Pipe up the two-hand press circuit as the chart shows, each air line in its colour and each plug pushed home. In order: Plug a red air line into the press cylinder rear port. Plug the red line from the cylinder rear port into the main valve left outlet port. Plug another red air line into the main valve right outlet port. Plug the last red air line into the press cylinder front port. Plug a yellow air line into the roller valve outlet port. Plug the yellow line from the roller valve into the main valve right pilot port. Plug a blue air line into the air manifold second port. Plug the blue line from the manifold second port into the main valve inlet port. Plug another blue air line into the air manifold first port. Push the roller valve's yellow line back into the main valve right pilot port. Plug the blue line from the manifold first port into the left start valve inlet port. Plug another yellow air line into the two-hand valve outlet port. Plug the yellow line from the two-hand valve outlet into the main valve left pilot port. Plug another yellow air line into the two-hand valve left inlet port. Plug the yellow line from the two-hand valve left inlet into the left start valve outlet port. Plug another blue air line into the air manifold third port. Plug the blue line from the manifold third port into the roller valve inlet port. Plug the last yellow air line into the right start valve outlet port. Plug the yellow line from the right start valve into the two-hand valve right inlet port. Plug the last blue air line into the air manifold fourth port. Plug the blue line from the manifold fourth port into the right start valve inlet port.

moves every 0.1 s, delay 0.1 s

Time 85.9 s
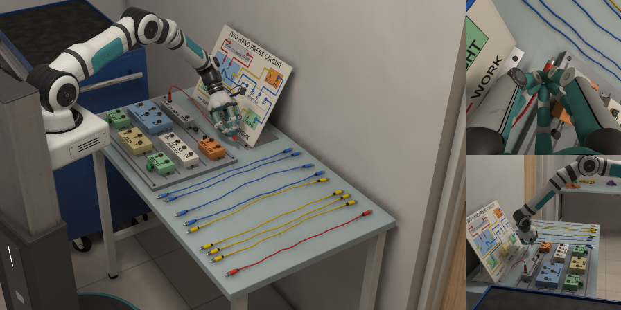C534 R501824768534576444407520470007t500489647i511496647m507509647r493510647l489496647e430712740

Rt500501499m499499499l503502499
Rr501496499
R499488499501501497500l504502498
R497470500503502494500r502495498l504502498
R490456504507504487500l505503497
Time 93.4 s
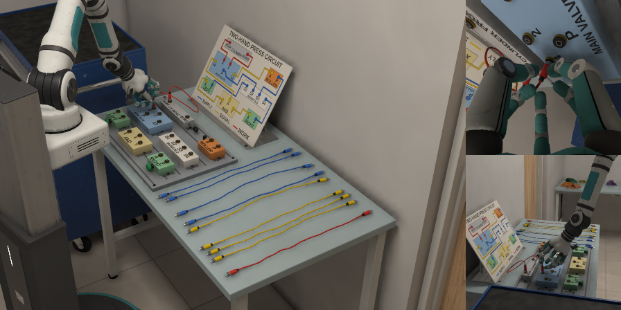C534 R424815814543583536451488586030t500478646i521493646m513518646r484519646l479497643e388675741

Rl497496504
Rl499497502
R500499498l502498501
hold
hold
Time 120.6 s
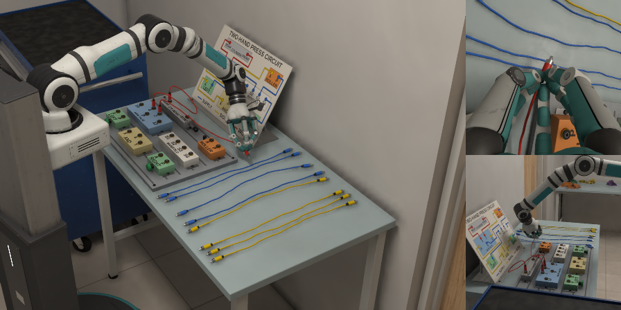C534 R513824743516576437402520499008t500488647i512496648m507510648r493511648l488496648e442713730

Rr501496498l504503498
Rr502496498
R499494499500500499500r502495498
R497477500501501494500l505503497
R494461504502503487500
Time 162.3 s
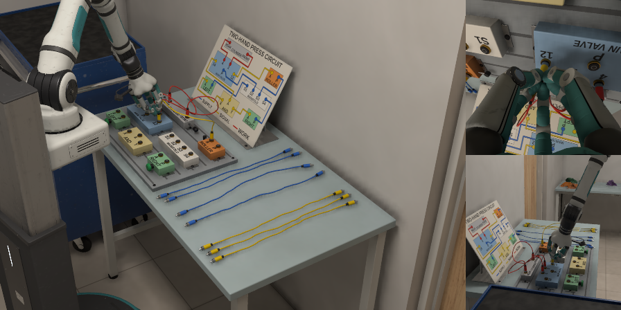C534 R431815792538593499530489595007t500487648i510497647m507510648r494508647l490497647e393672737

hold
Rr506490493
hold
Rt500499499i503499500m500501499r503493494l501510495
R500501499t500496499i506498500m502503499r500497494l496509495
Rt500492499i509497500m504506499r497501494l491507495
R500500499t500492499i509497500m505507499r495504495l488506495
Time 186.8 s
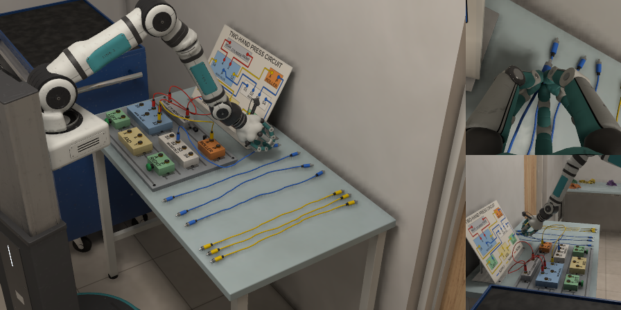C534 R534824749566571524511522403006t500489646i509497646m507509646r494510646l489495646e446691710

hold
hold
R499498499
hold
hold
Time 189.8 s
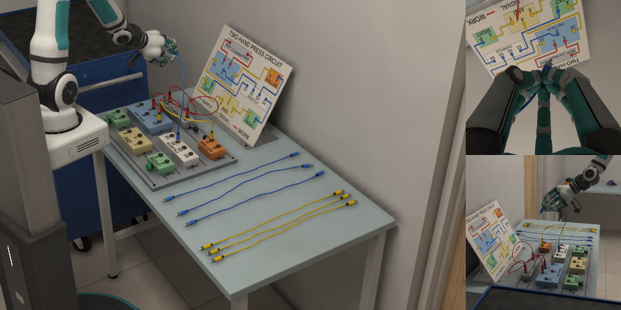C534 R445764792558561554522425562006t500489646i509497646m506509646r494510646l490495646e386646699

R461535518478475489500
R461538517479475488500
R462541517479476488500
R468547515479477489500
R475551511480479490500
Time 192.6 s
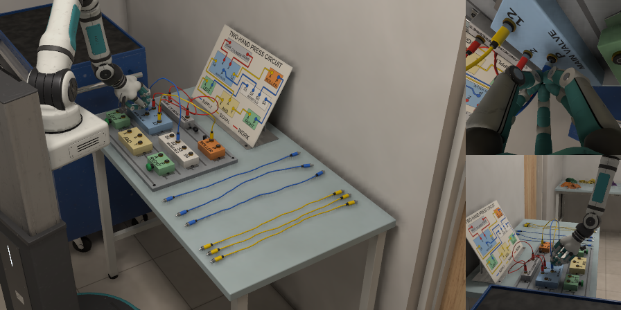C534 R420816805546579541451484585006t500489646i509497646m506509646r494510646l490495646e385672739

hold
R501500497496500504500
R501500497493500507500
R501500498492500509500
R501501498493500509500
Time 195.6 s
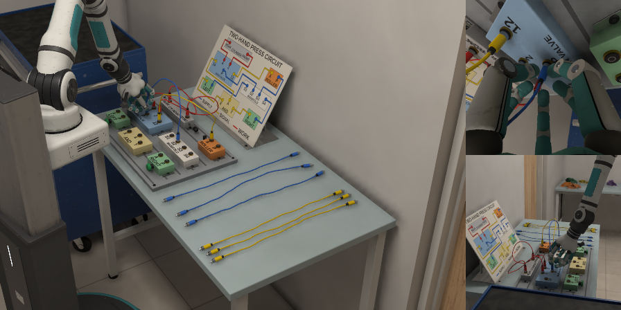C534 R419817804535588531453488587029t500478646i521493647m513518646r486519647l478493647e389671737

R498499496
R498499496
R498499497
hold
hold
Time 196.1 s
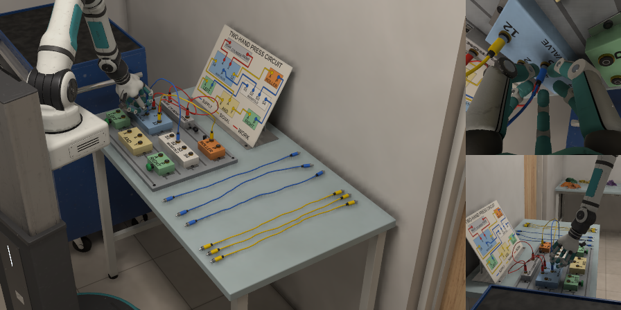C534 R418817803535588531453488587029t500478646i521493647m513518646r487519647l479493647e388671737

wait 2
R501484498502500500500
R501467497504500499500
R501455495506499501500
R502451493508498503500
R507451485508497505500
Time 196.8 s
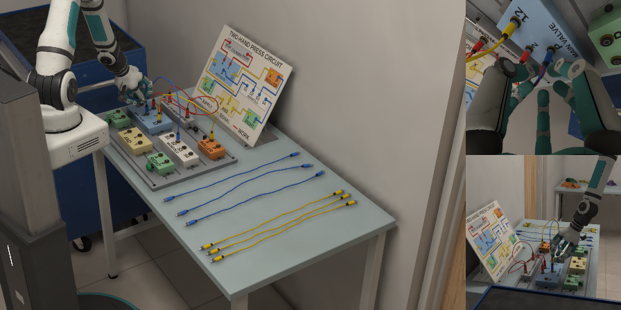C534 R419802802534586538452481586029t500478646i521493647m513518646r487519647l479493647e387659724

R510456476506497506500
R512471471503499507500
R513487469501500507500
R514495468500501506500
R513497471500501506500
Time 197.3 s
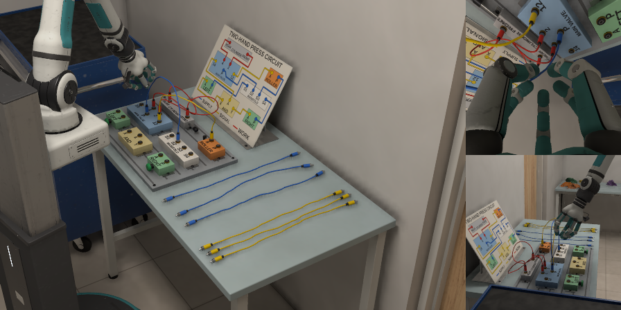C534 R424785789522586546453469582029t500478646i521493647m513518646r487519647l479493647e389648704

R511498474500501506500
R510500476500502505500
R510500476500502505500
R510500476500501505500
R514500467500503508500
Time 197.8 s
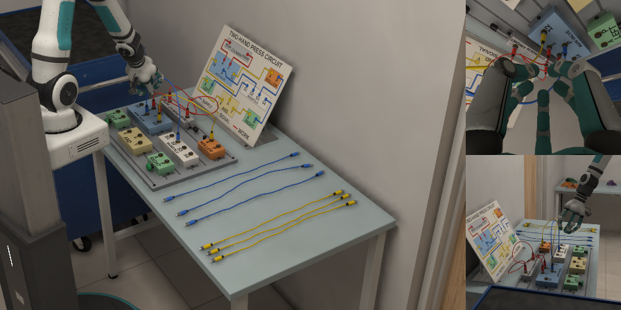C534 R430785775514588546459463583029t500478646i521493647m513518646r487519647l479493647e391646696

R521500452501506512500
R526500441499508516500
R527499439497508517500
R527500439494507518500
R527501440491506518500
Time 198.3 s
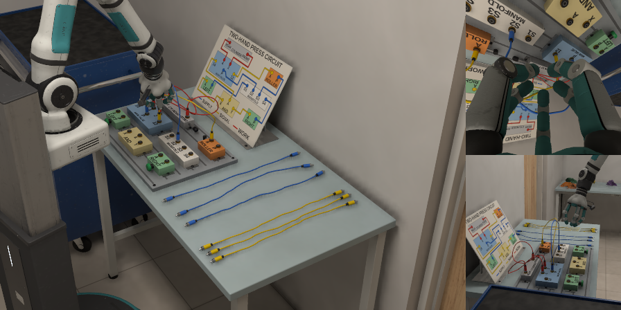C534 R442784748496590544480457588029t500478646i521493647m513518646r487519647l479493647e398645686

R528502441487504517500
R528505441484501517500
R526513445481498517500
R523525454478495517500
R519534464478492516500
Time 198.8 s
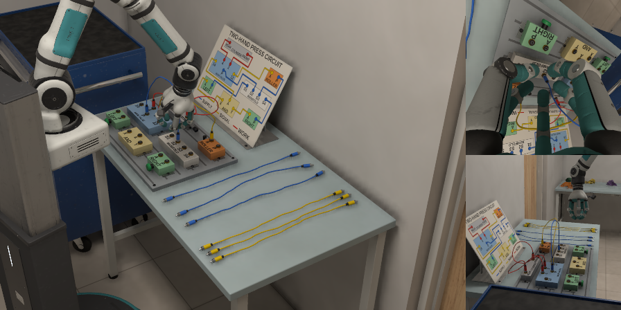C534 R455789716466592519494478597029t500478646i521493647m513518646r487519647l479493647e419653685

R515540474478489515500
R511543480479488513500
R509545484480487511500
R507546485480486510500
R506542488484489508500
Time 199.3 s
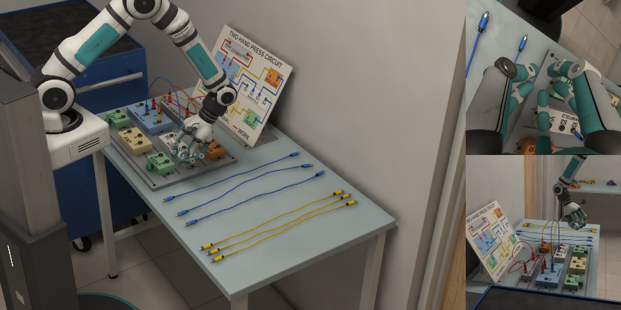C534 R462811701443579475475512596029t500478646i521493647m513518646r487519647l479493647e445681698

R505535491491495505500
R502523493496498502500
R500510496
hold
hold
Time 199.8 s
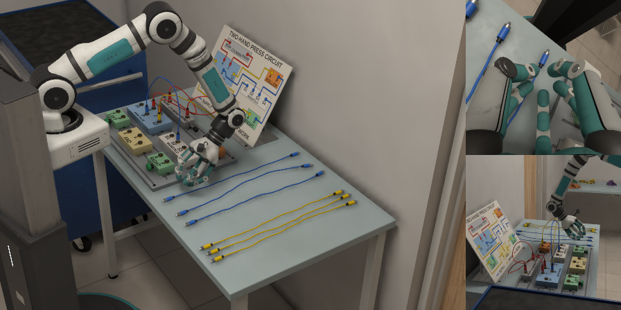C534 R464824696440570462467522592029t500478646i521493647m513518646r487519647l479493647e451693701

hold
hold
R499500500
R499500501
hold
hold
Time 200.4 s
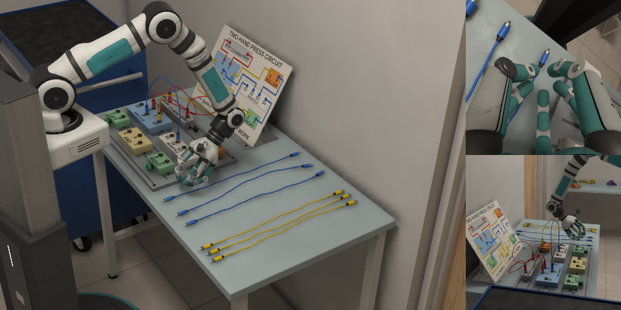C534 R463824697441571461466522592029t500478646i521493647m513518646r487519647l479493647e451693702

hold
R492506495500497500500
R485512491500493500500
R481513490500491500500
R483513491500492500500
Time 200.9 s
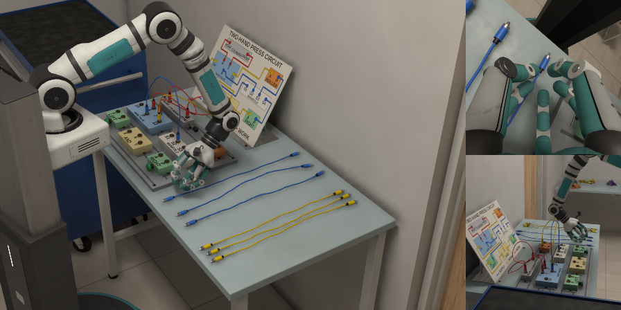C534 R458828694444570457459522588029t500478646i521493647m513518646r487519647l479493647e451693703

R487513492500495500500
R491513494
R495510495
R497507497
hold
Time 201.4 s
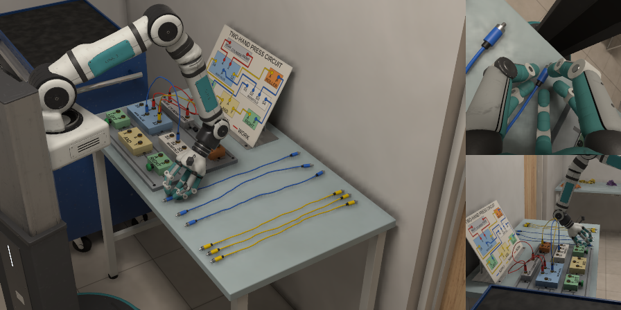C534 R454834691446570454455522587027t500478646i521493647m513518646r489517645l481493646e452696704

hold
Rr496502502l496501501
Rl495501502
Rt500501500i498500500m499499500r497501502l498502502
R499502499t500505500i495502500m497496500r500498501l502502501
R500503499500500500500t500508500i491503500m495493500r502495501l505503501
R500503500t500511500i490503500m494491500r503492501l503503501
R500502500t500505500i494502499m497496500r500497501l502503501
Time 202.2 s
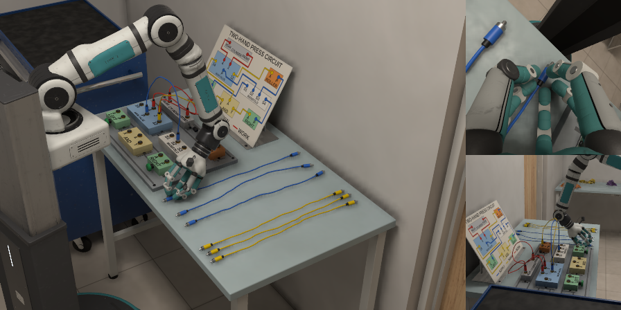C534 R455835691446571454455522587017t500483647i516495647m510514647r492514645l486494646e452697704

R500502500t500505500i495501499m497495500r500496501l503503501
R500502500t500503498i494502497m497496497r501497498l503503498
R501503501t500506496i491503495m494493495r503493496l506504496
Rt500507496i491503495m494493495r503493496l506504496
hold
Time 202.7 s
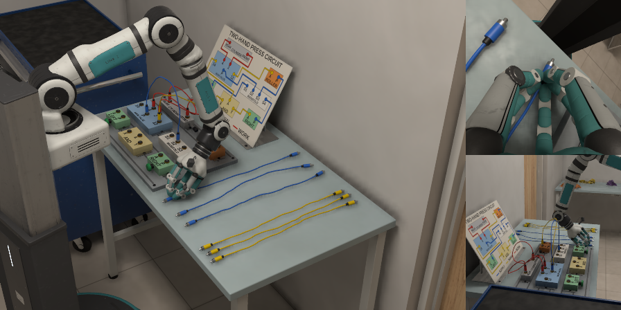C534 R455836692446571454455522587007t500488646i510497646m508509646r496510645l491495645e452698705

hold
hold
R500500500
R500496500
R500488500r502494497
R500473500
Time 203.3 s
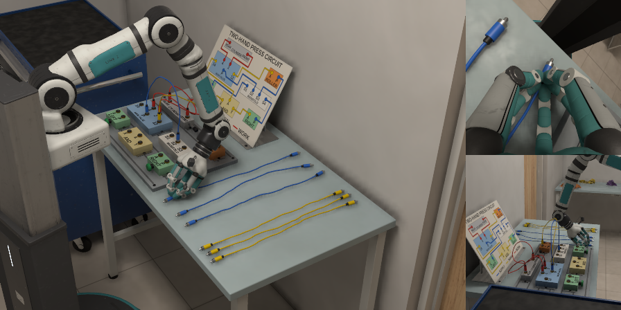C534 R455834692446571454455522587007t500489646i509497646m507509646r495510646l490496646e451696704

R499464499
R499475499t500501500i500500501m499499499r499499500l499501500
Rt500505498i494502497m495494496r502494497l506503497
R500499500t500505497i493502496r503493496
Rt500506497
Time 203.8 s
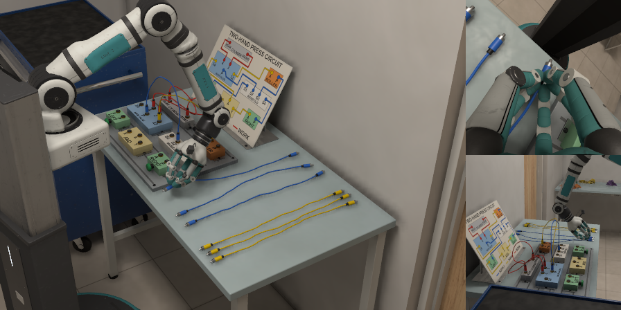C534 R455824692446571454455522587007t500489647i509497646m507509646r494510646l490495646e448688703

Rt500501500i499500500m499499500r499499500l500501500
R499498499t500505497i493502496m496494496r503493496l506503496
R498485504499499496500t500506497r503493496
R497468511497498490500l507503496
R495456518493499482500m495494496
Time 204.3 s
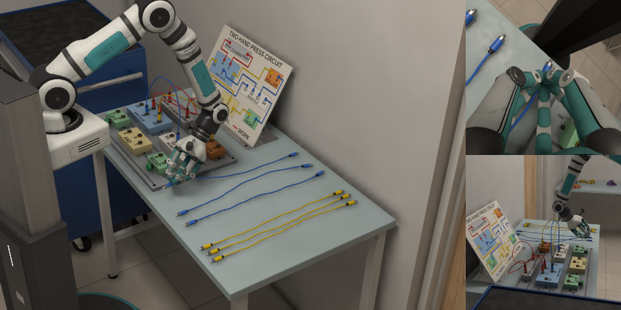C534 R455817694452573452455527585007t500489646i509497646m507509646r494510646l490496646e442681704

R494450522490500474500
R493450526491502469500
R492453529495503466500
R492460533499503465500
R491468538503504465500
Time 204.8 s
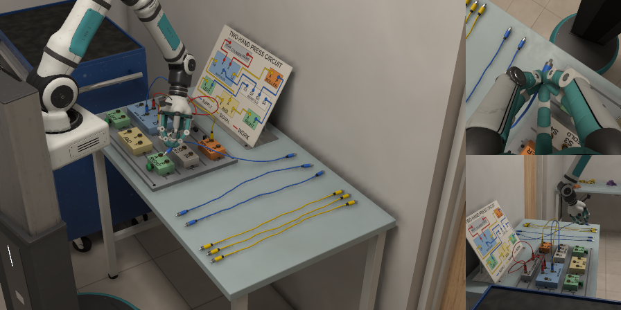C534 R453792710498582444484556582006t500489646i509497646m506509646r494510646l489496646e412656706

R491478543507505467500
R491487547510505470500
R491493548513506472500
R491498549517507474500
R491502549520508477500
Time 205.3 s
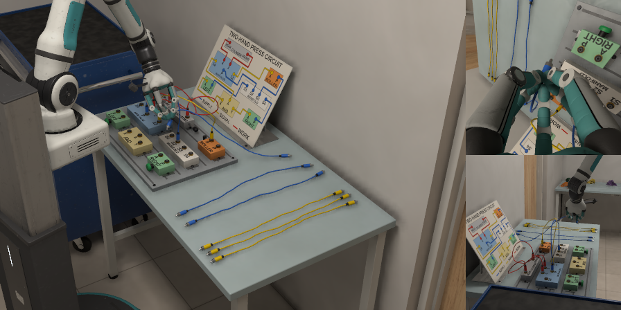C534 R449785737541581458522536591006t500489646i509497646m506509646r494510646l489496646e396652709

R491507549522509480500
R492519547522511483500
R493532543521512487500
R495540535518511490500
R497542525514510493500
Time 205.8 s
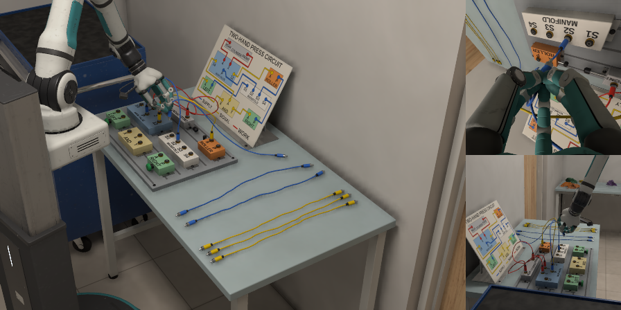C534 R446796761558578477543494590006t500489646i509497646m506509646r494510646l489496646e393658722

R498537516509507497500
R498530512
R499518506
R500507501
hold
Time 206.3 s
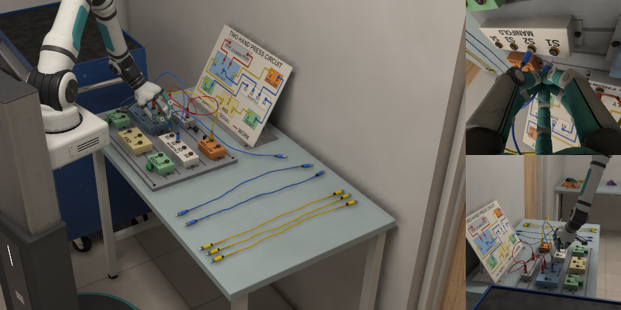C534 R444812769560578480550483585006t500489646i509497646m506509646r494510646l489496646e394672737

hold
hold
hold
R501499498
R501498497
hold
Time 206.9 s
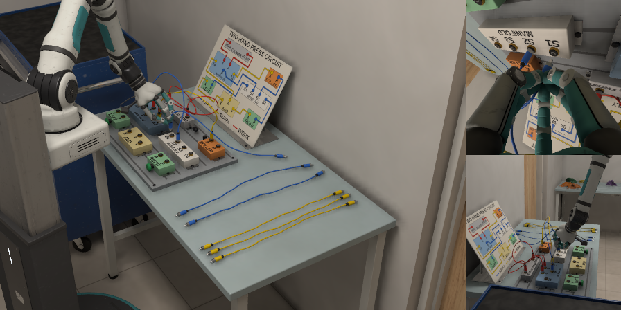C534 R445811769560578481550483585006t500489646i509497646m506509646r494510646l489496646e395672736

hold
R498505499500499497500
R498509499500498495500
R501509499
R505507499
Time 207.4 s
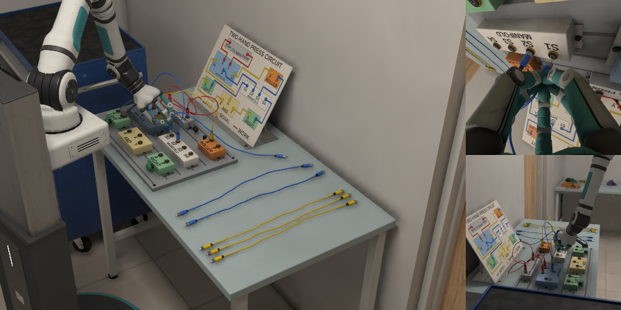C534 R445815769563575481547481586006t500489646i509497646m506509646r494510646l489496646e394675739

R504505498
R500504498
hold
hold
hold
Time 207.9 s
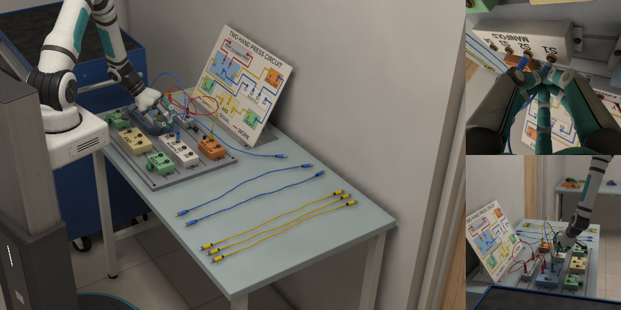C534 R445816769564575482547481586006t500489646i509497646m506509646r494510646l489496646e395676740

hold
R500501498502500506500
R500500497504500512500
R501499497504500515500r504493496
R501499497504500515500
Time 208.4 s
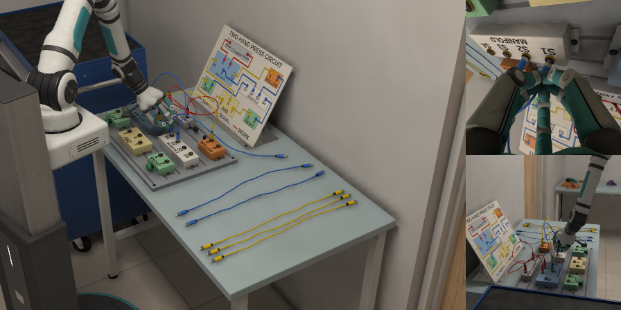C534 R445816769553584485550484585006t500489646i509497646m506509646r494510646l489496646e398672736

R500500498504500515500
R500501498504500514500
R501503498503500509500
R500507498
R499509498
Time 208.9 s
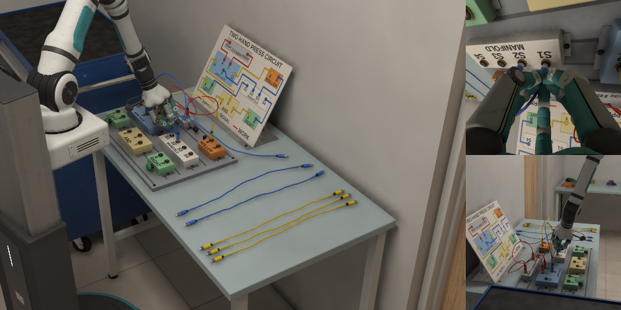C534 R445816769537592490552489585006t500489646i509497646m506509646r494510646l489496646e402669731

R499510498
R500508498t500506497m496493496l507503496
R500509498t500505497m496494496
R500509498
R500507498l507504497
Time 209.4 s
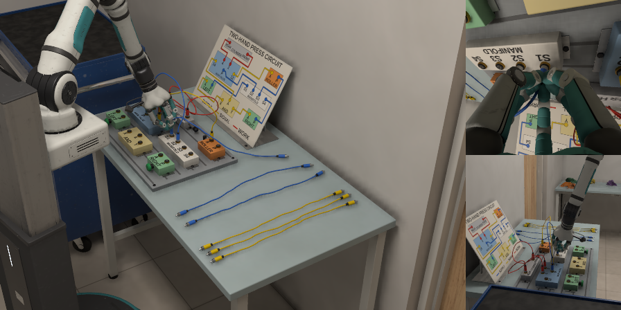C534 R445818769537592489552489585007t500489646i509497646m507509646r494511646l489494646e402670732

R501502498
R501498498t500506497
R501496498i492503496m495493496l508505496
R501495499i493502496m496494496l507504496
hold
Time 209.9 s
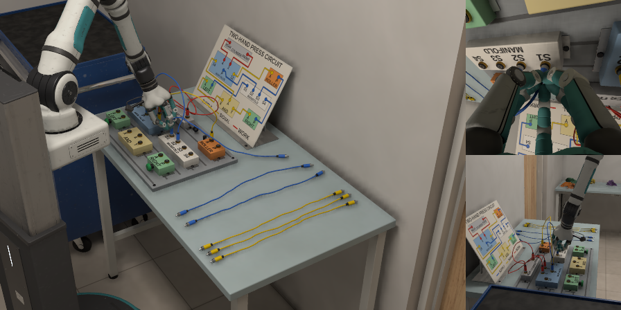C534 R445817769536592489552489585006t500489646i509497646m507509646r495510646l490495646e402669731

Rm495493496l507504496
Rt500507496i491503495m494492495r504492495l508505495
Rt500508496i490503494m494491494r505491494l510505494
Rt500509495i489504493m493490493r506490493l511505493
Rt500507496i491503494m494492494r505491494l509505494
R500500499t500500498i499500497m499498497r500497497l502502497
Rt500492500i509497500m505506500r495505500l493499500
Rt500489500i513496501m507509501r493508501l489498501
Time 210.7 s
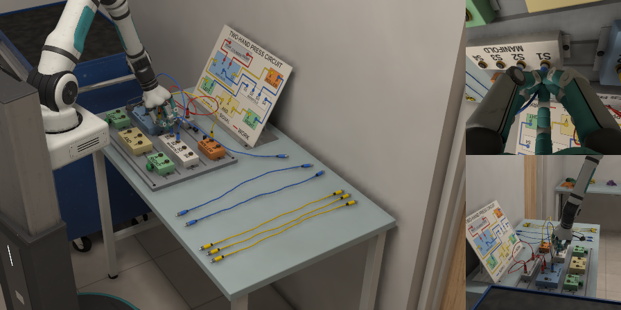C534 R445817769536593489552489585009t500487646i510496645m507510646r494511645l489494645e403669731

Rr492509502l488498501
R500500498l489499502
R499500498r498503500l496500500
R497499499l500500501
R496499500r500499500l502500500
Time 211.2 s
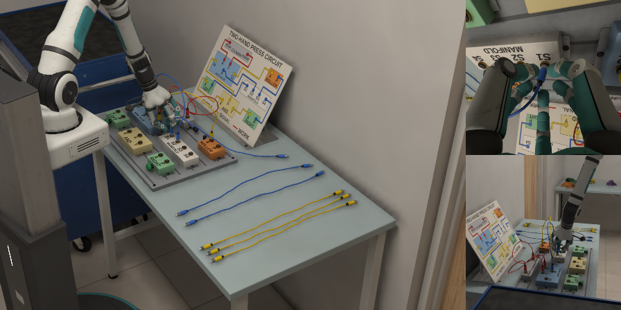C534 R445817769536593489552489585029t500478646i521493647m513518647r487519646l477493647e402669731

R496499499
R497500499
hold
hold
hold
R501482498503501499500
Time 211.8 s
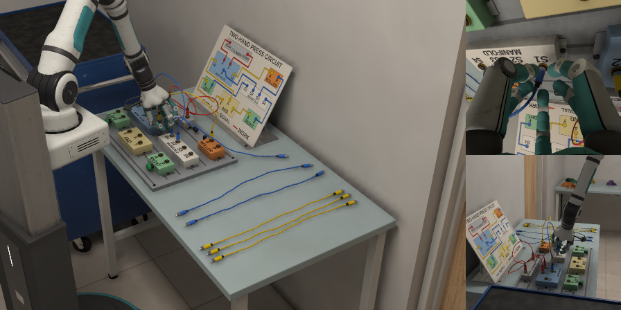C534 R443817769536593489552489585028t500478646i521493647m513518647r486518647l478493647e402669731

R502464498506502499500
R503454497510507501500
R504453496515514504500
R509456496518520507500
R516463495519524509500
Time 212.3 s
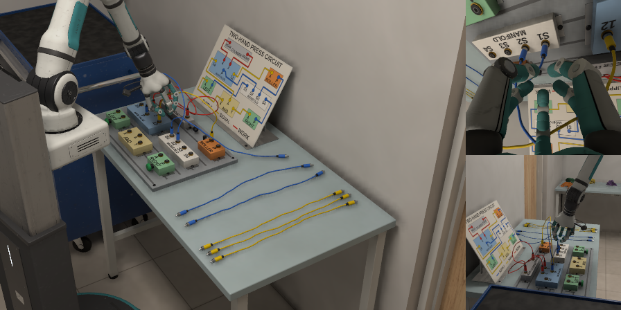C534 R445797769533594502565476572028t500478646i521493647m513518647r486518647l478493647e397653712

R524472494519526509500
R530481493519526508500
R534489493518527507500
R537494492517528506500
R538498491517528505500
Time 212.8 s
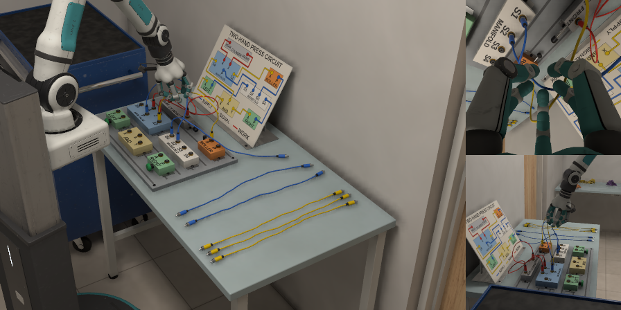C534 R460785767525594522593471520028t500478646i521493647m513518647r486518647l478493647e402650701

R539500491516529503500
R539500491515530501500
R537499491514528500500
R527499493510520499500
R515499495506512499500
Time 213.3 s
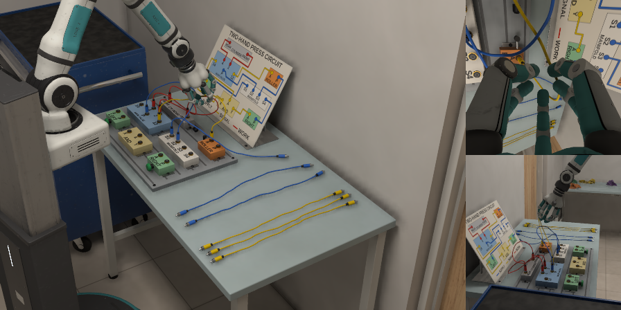C534 R481785763536588532590477462028t500478646i521493647m513518647r486518647l478493647e409652700

R509499497504508500500
R509499497504507500500
R510500496504507499500
R510500496504507500500
R510499497504507500500
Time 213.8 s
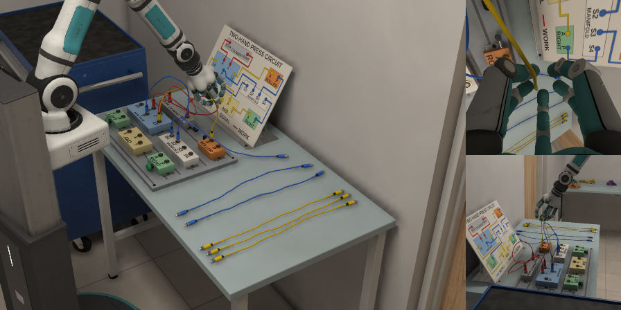C534 R487785762541585533583481447028t500478646i521493647m513518647r486518647l478493647e411653700

R509499497503507500500
R506499497502505500500
R503499498
hold
hold
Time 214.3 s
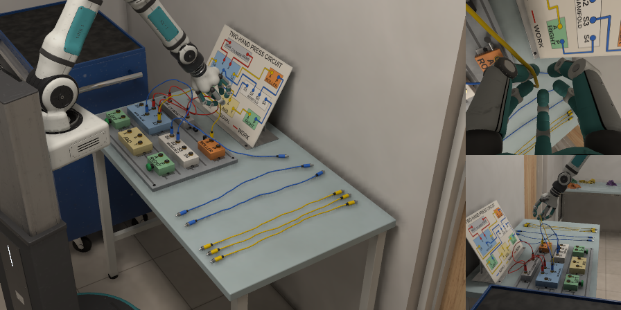C534 R491785761543584534578484439028t500478646i521493647m513518647r486518647l478493647e412654700

R500499499500501500500
hold
hold
R510493497501502499500
R520488496502503498500
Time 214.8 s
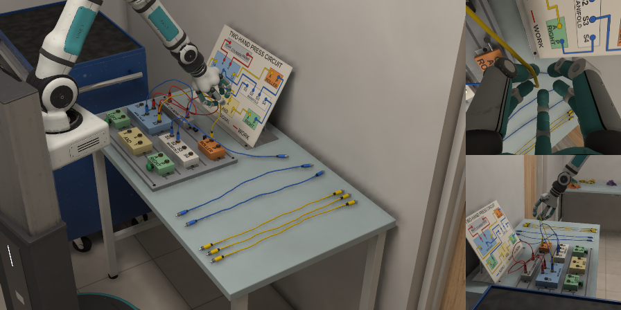C534 R491785761544584533577484439028t500478646i521493647m513518647r486518647l478493647e413654700

R528487494503505497500
R532489493505507497500
R526492494505508498500
R519494496506508499500t500509498
R516494497506507499500t500514496
